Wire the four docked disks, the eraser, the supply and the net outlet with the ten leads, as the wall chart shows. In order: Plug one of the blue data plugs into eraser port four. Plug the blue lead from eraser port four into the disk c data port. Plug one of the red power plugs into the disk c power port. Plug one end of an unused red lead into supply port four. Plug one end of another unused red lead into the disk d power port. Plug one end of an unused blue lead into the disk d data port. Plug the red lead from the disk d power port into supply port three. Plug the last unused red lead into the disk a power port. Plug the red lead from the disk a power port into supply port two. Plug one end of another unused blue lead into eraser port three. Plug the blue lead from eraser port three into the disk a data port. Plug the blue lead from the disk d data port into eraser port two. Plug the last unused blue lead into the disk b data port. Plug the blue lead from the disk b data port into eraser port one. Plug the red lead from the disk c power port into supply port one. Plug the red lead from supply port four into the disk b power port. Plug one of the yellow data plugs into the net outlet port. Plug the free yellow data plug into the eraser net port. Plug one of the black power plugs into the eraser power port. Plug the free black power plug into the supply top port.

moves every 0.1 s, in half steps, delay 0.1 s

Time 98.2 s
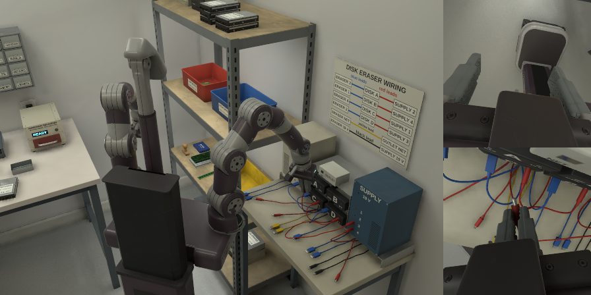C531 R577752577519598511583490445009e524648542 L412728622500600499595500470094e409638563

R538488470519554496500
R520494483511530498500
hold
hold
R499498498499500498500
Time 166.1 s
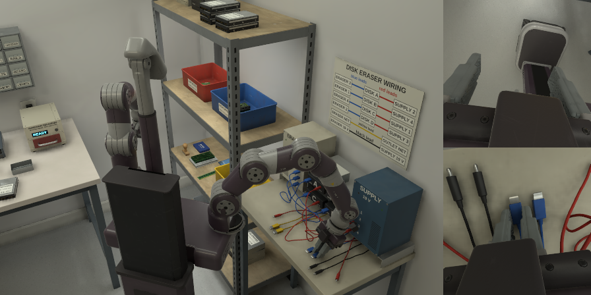C531 R581785525464593503453479586015e562675524 L412728622500600500595500470094e409638563

R496476498
R492448495501500495500
R476430486505494481500
R458424476511482468500
R463420480516458465500
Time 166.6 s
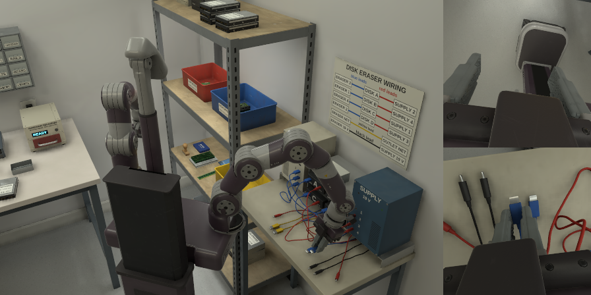C531 R578775523473596504448482584015e555666523 L412728622500600500595500470094e409638563

R482418497517434469500
R504420511514420476500
R519426517512414477500
R536434518508414474500
R549442520507416468500
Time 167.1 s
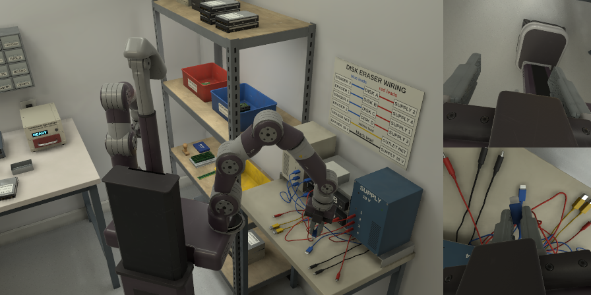C531 R577755523495600508406492534015e532649523 L412728622500600500595500470094e409638563

R561448520502418464500
R571452521500418461500
R565462527494418462500
R552472532489418465500
R537484539485416471500
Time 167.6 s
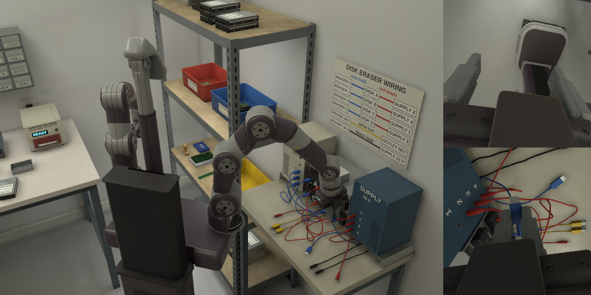C531 R593744529519597512411522461015e527646525 L412728622500600500595500470094e409638563

R524492544483416475500
R512500548479414480500
R502506555476412484500
R495510554476414486500
R492512553477416488500
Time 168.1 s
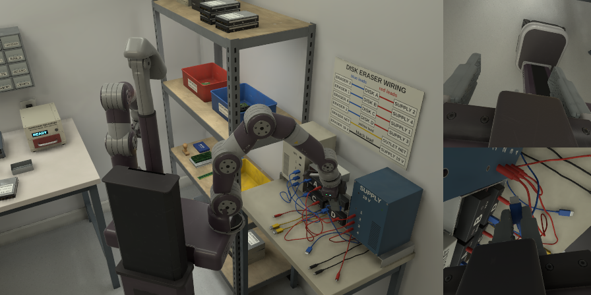C531 R597743542527595513469522407015e526647528 L412728622500600500595500470094e409638563

R489512553479416489500
R489512553479416489500
R489510544482430490500
R490508534486446492500
R492502518490466494500
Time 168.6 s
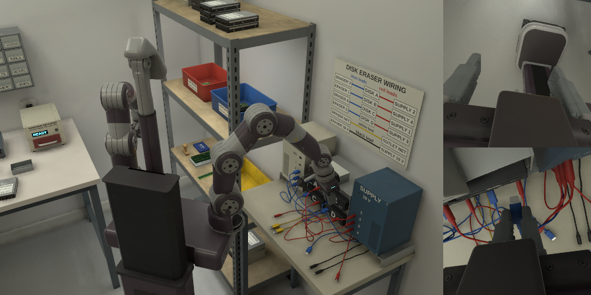C531 R595747554526595514538504407015e527648533 L412728622500600500595500470094e409638563

R497500507496486498500
hold
hold
R493504516
R486510531499500503500
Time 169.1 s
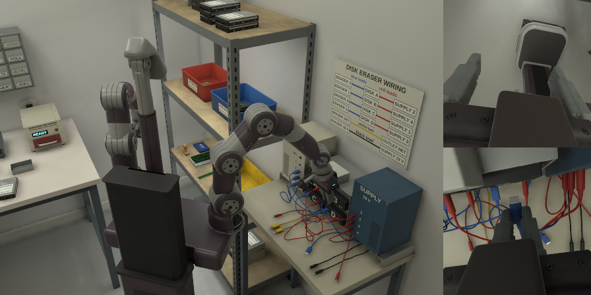C531 R595747556527595515547500412015e527648534 L412728622500600500595500470094e409638563

R481516542498500504500
R482516541
R489512537499500503500
R496508528
R501504518
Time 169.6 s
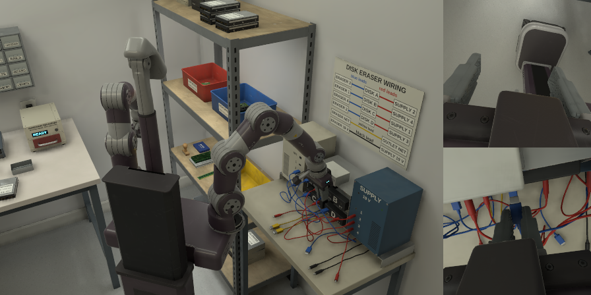C531 R591751566524596513547500412015e529650538 L412728622500600500595500470094e409638563

R505500509
R509496504
R510498506
R514498508502500499500
R518498510502500496500
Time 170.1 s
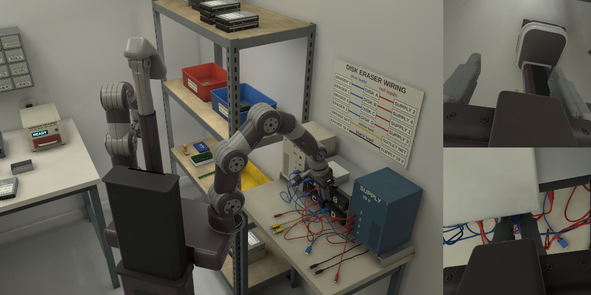C531 R593752569524596513547500412015e531651540 L412728622500600500595500470094e409638563

R523498512503500493500
R531498517505500492500
hold
hold
R518500510503502493500
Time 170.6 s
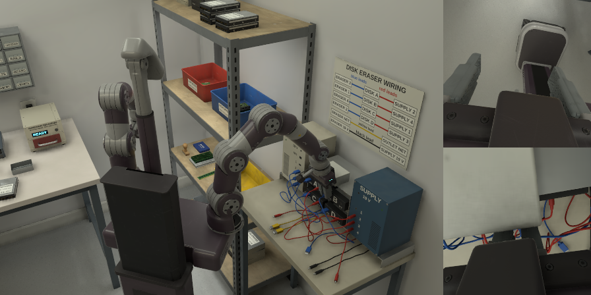C531 R595752569524596514547500412015e533652541 L411728622500600500595500470094e409638563

hold
hold
R507500503502500499500
R496498498499500503500
R493498497
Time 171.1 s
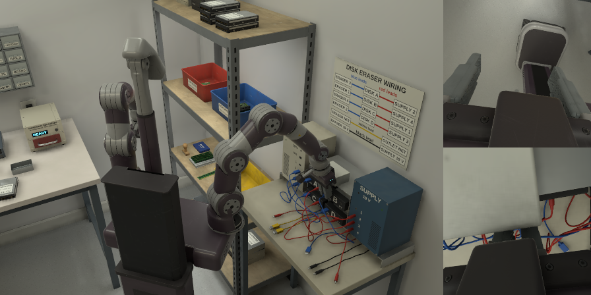C531 R595752569525596514547500412015e533652541 L412728622500600500595500470094e409638563

hold
hold
R495498499498500501510
R495498499498500501507
R495494499501502502500
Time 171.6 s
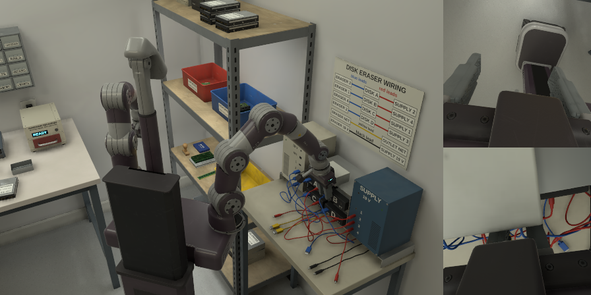C531 R595752569524596513547500412025e532651541 L412728622500600500595500470094e409638563

R486472488502510503500
R472450477501524506500
R461444462504552511500
R457454451507580519500
R460470445505592520500
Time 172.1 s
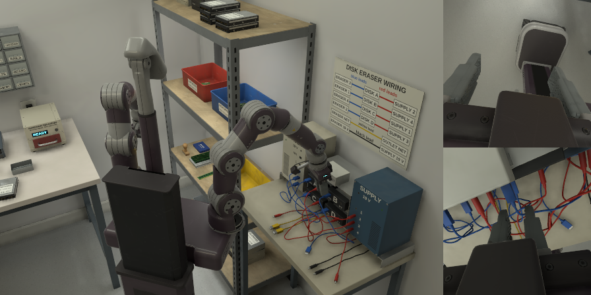C531 R589743564522597509522505403022e525647537 L412728622500600499595500470094e409638563

R463484441501596521500
R466500432497596518500
R470514425496596516500
R473528423492598514500
R475536426488598512500
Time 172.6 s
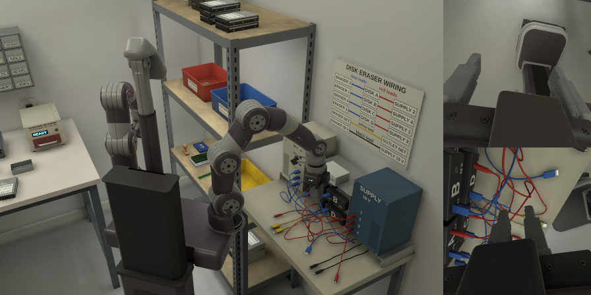C531 R581741549510600498448503415022e521645533 L412728622500600499595500470094e409638563

R477540437485596506500
R479544449483596503500
R483548464481596500500
R487552475479596496500
R490560483478594494500
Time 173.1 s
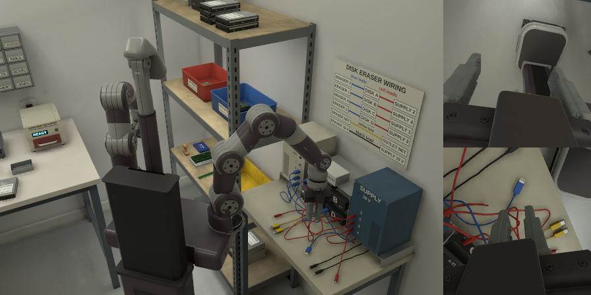C531 R576753534494598482400493494022e529649533 L412728622500600500595500470094e409638563

R490572487477590493500
R493588492479564496500
R496598498485536498500
R498590501491516501500
R498568501
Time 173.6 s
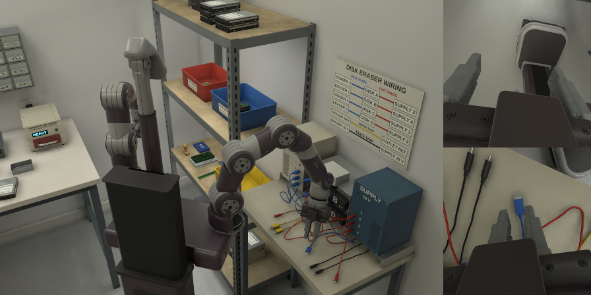C531 R574775532483594471413500550022e545662538 L412728622500600500595500470094e409638563

R497536499
hold
hold
hold
R497508499
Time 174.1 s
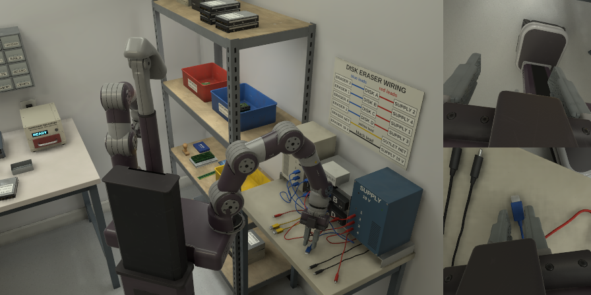C531 R574782532483594470414500550022e550668540 L412728622500600500595500470094e409638563

R495518499502498499500
R496520498
R498512497499498498500
R499504498
hold
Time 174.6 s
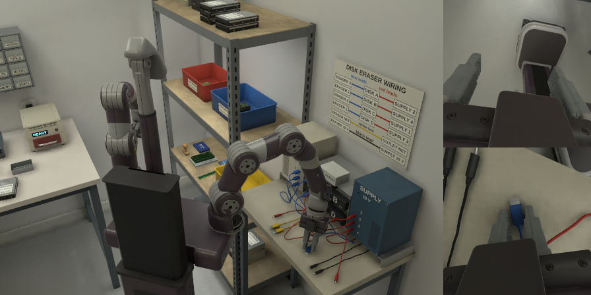C531 R574786531484594470413501549022e551670540 L412728622500600500595500470094e409638563

hold
hold
R497500499500500500478
hold
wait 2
R497484499
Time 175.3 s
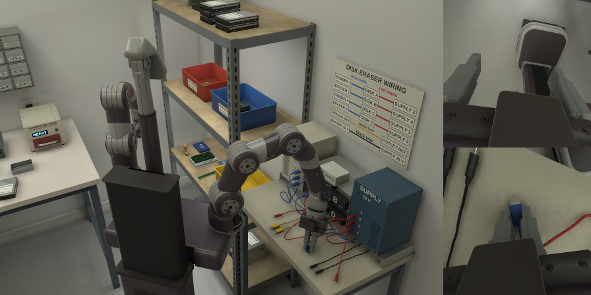C531 R574786531484594470413501549015e551670540 L412728622500600500595500470094e409638563

R496454498502498499500
R487430494510488494500
R469418486524474486500
R461416500530452484500
R467420531526430489500
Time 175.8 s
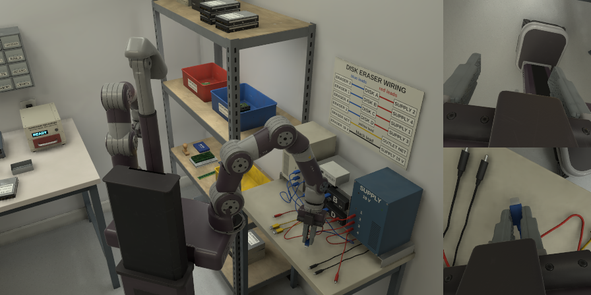C531 R571774530491597477409501541015e540659536 L412728623500600499595500470094e409638563

R480426561516416495500
R491432580511410498500
R496436588509410499500
R497436590507410496500
R495434589505410492500e460472503 Le499500498
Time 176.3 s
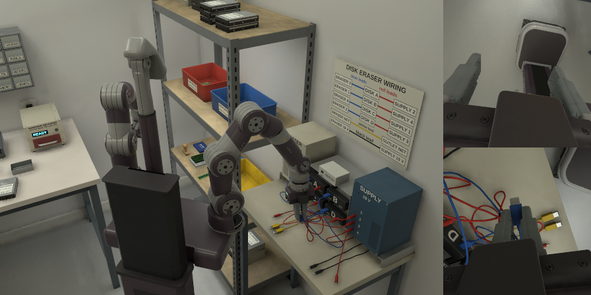C531 R566755545507599492404505472015e519646534 L412728622500600500595500470094e409638563

R496432591505408488500
R501442592504410486500
R508454595500410484500
R513472600495410484500
R516488605493410483500
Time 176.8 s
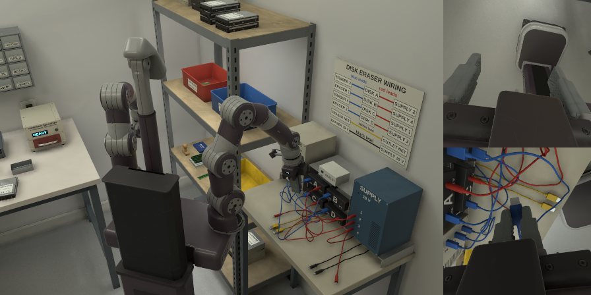C531 R566740568520598504454513412015e510641534 L412728622500600500595500470094e409638563

R518500605490410483500
R519506603489412481500
R516508590489422481500
R511506573491438485500
R505502548494458490500
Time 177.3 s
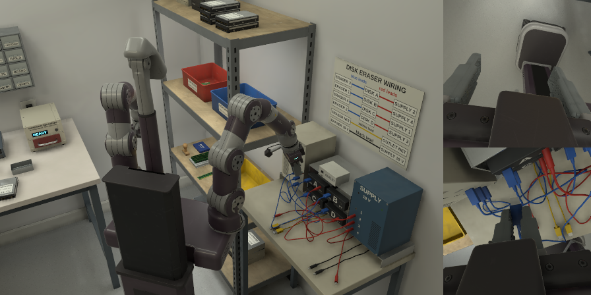C531 R570740593527595513530504405015e516644545 L412728623500600500595500470094e409638563

R503500521
R500500504
hold
hold
hold
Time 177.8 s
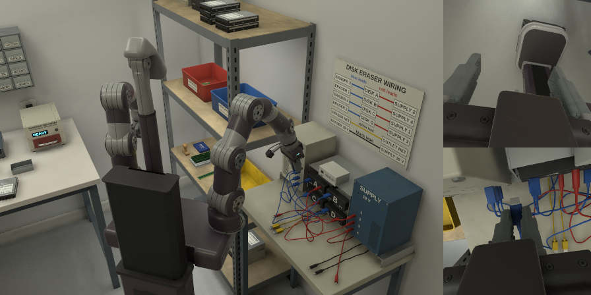C531 R571741600529594516547500412015e518646548 L412728622500600500595500470094e409638563

R495504515
R488510530
R486514539500498500500
R486514539
R493510535
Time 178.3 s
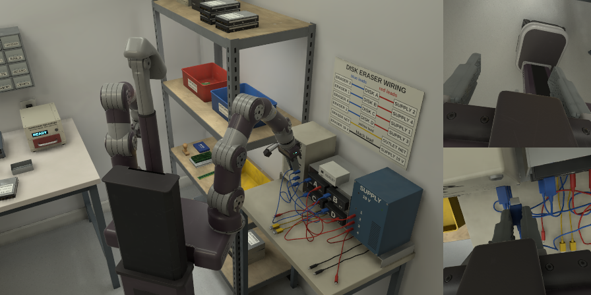C531 R569743606529595515547500412015e518647552 L412728623500600500595500470094e409638563

R499506526
R505502516
R507500508502500499500
R509498504
R511498503
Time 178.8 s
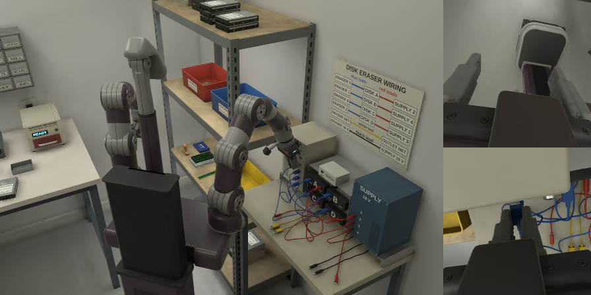C531 R570745611529594516547500412015e520649557 L412728623500600500595500470094e409638563

R516498507502500499500
R520498509502500496500
R523496512503500493500
R527498514505500492500
R527498514
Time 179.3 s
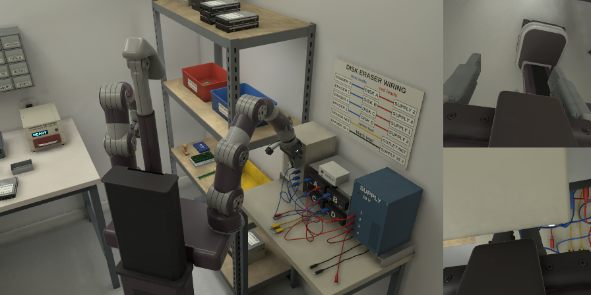C531 R573745613530594516547500412015e522651558 L411728622500600500595500470094e409638563

hold
hold
hold
R507496503502500496500
R496496498500500500500
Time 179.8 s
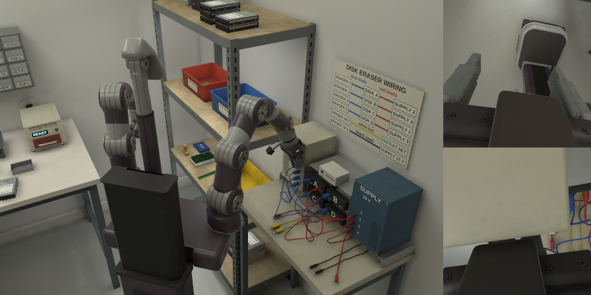C531 R573745613530594516547500412015e523651559 L411728622500600500595500470094e409638563

R493496497
hold
hold
R496496498501500502513
hold
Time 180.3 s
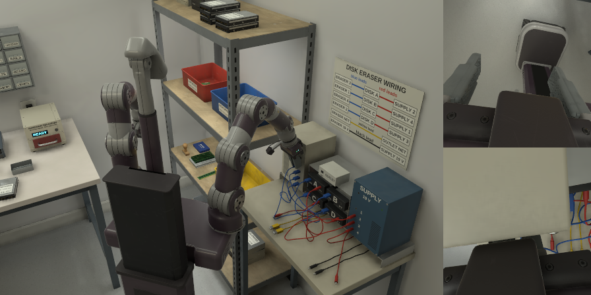C531 R573745613530594516547500412015e522650558 L412728623500600499595500470094e409638563

hold
hold
R495494496
R484474489
R469454479
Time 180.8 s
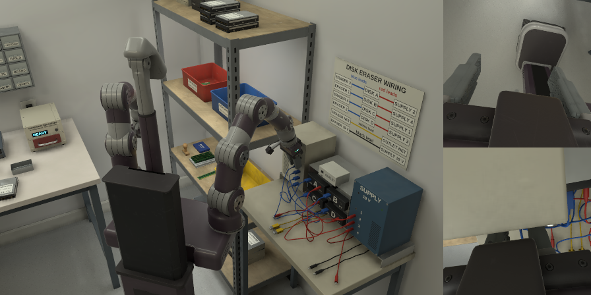C531 R572744612529594516547500412028e522650558 L412728623500600499595500470094e409638563

R447452457498502501500
R431466439499504503500
R425494428498504504500
R430524425496504505500
R441552424497506507500
